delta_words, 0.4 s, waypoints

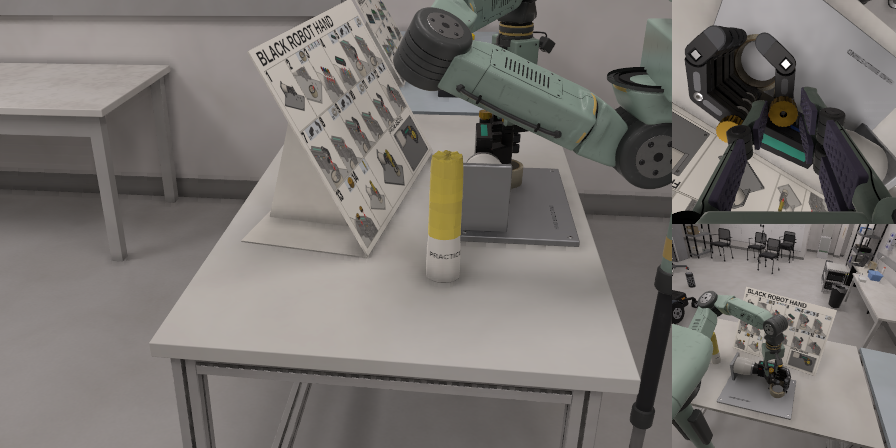R 330 432 1416, 0 100 0, 37 0 -93, 30. Base. Camera 609, -1 43 90, 100 2 0

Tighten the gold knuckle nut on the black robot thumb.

R right 0 ccw 49 B500500500
